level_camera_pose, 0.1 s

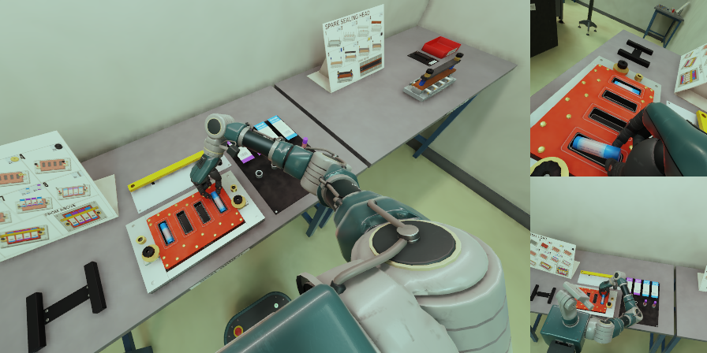R -171 601 334, 17 96 -24, -82 0 -58, 5, tips 15 32 124, 16 59 125, 6 45 63, -10 42 56, -22 42 51. Base. Head -30 56. Camera 1540, 0 83 56, 100 0 0
R457650334517596476418500442005t500500500i500500500m500500500r500500500l500500500 B500500500 E500500

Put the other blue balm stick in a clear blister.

R457652333517596476418500442000t500508498i500493498r500499500 E501499
